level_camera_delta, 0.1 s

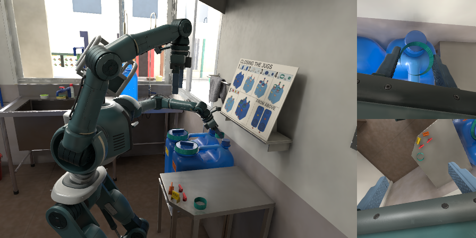R 6 166 864, 0 100 0, 14 0 99, 110. L 281 520 1303, 63 77 6, 9 0 -100, 57. Base. Camera 1482, 2 32 95, 100 -6 0

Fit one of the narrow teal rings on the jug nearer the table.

R500500500 L505502500501500500489 B500500500
